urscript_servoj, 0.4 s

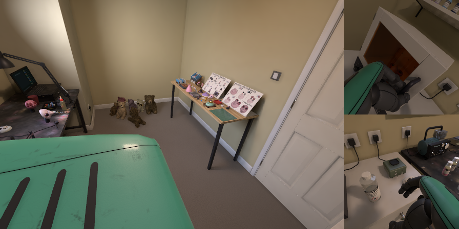R joints -17 62 5 129 14 -69 116, 460 -368 133, 51 25 -82, 42 -91 -1, 60, tips 15 9 124, 23 84 125, 6 84 126, -10 40 66, -21 39 60. L joints 58 -12 -80 62 -23 -66 165, 597 -223 174, 68 -65 -34, -69 -73 2, 2, tips 17 -36 124, 22 -51 126, 4 -55 124, -12 -56 121, -28 -50 109. Torso joints 283. Base. Camera -72 113 782, -59 -64 -50, -76 65 6
servoj([-0.2921, 1.0785, 0.0818, 2.2546, 0.2511, -1.2125, 2.0256]) # right
rq_move(96) # right
set_thumb([0.015, 0.009, 0.124]) # right
set_index([0.023, 0.084, 0.125]) # right
set_middle([0.006, 0.084, 0.126]) # right
set_ring([-0.010, 0.040, 0.066]) # right
set_little([-0.021, 0.039, 0.060]) # right
servoj([1.0174, -0.2066, -1.3953, 1.0772, -0.4020, -1.1599, 2.8713]) # left
rq_move(250) # left
set_thumb([0.017, -0.036, 0.124]) # left
set_index([0.022, -0.051, 0.126]) # left
set_middle([0.004, -0.055, 0.124]) # left
set_ring([-0.012, -0.056, 0.121]) # left
set_little([-0.028, -0.050, 0.109]) # left
set_torso([0.283])
set_base([0.000, 0.000, 0.0000])

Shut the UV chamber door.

servoj([-0.2907, 1.0785, 0.0809, 2.2546, 0.2513, -1.2132, 2.0255]) # right
rq_move(94) # right
set_middle([0.006, 0.085, 0.126]) # right
set_ring([-0.010, 0.041, 0.066]) # right
servoj([1.0289, -0.2394, -1.3902, 1.0069, -0.4047, -1.1188, 2.8761]) # left
rq_move(177) # left
set_thumb([0.016, -0.022, 0.124]) # left
set_index([0.021, -0.074, 0.124]) # left
set_middle([0.004, -0.071, 0.125]) # left
set_ring([-0.012, -0.067, 0.121]) # left
set_little([-0.029, -0.071, 0.109]) # left
set_base([0.000, 0.000, -0.0002])
